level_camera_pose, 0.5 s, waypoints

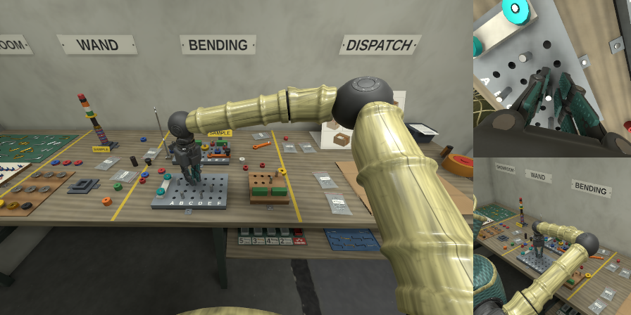R -175 489 518, -1 100 1, 72 0 70, 19. Base. Head 7 37. Camera 1322, 0 60 80, 100 0 0
R456622380499600501572500570019 B500500500 E500500

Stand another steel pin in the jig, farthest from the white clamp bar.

R459616380499600501572500570019
